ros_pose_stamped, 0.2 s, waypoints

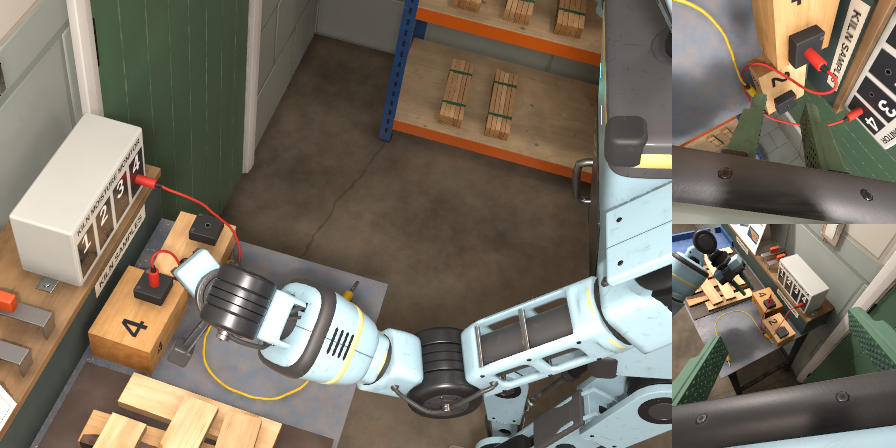R 393 -160 565, 60 63 -50, 80 -49 34, 110. L 596 233 161, 39 -56 -73, 74 -29 61, 32. Base. Camera 379 927 1132, 5 -66 -75, -98 -19 11
right_pose: {position: {x: 0.3932, y: -0.1596, z: 0.5653}, orientation: {x: -0.711, y: -0.493, z: -0.490, w: 0.101}}
right_gripper: {position: 0.1100}
left_pose: {position: {x: 0.5958, y: 0.2326, z: 0.1606}, orientation: {x: 0.803, y: 0.471, z: 0.028, w: 0.363}}
left_gripper: {position: 0.0322}
base: {forward: 0.0000, left: 0.0000, turn_left: 0.000}

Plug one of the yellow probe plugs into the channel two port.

right_pose: {position: {x: 0.3932, y: -0.1597, z: 0.5649}, orientation: {x: -0.711, y: -0.493, z: -0.490, w: 0.101}}
left_pose: {position: {x: 0.5871, y: 0.2320, z: 0.1595}, orientation: {x: 0.875, y: 0.338, z: 0.070, w: 0.339}}
base: {forward: 0.0002, left: 0.0000, turn_left: 0.000}
